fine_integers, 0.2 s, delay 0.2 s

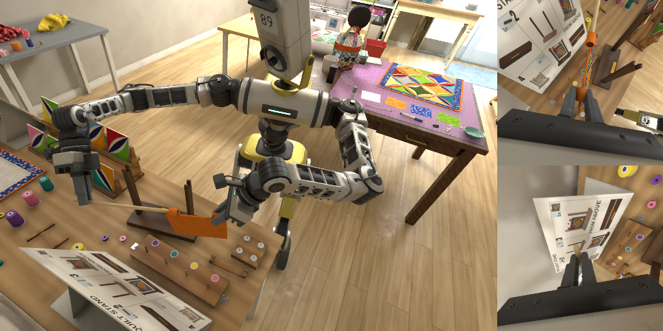R 558 -414 1098, 58 36 -73, -74 -12 -66, 8. L 506 -82 1094, 9 -56 -82, -99 -17 0, 17. Base. Camera 888 47 1659, -72 -12 -69, -24 97 8
55807,-41366,109835,-19164,14645,-3364,758,50582,-8213,109417,20482,-17276,6339,1685,0,0,0

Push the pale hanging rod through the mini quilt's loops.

54741,-35247,109837,-19163,14640,-3347,0,50580,-8213,109428,20476,-17270,6347,4,0,0,0
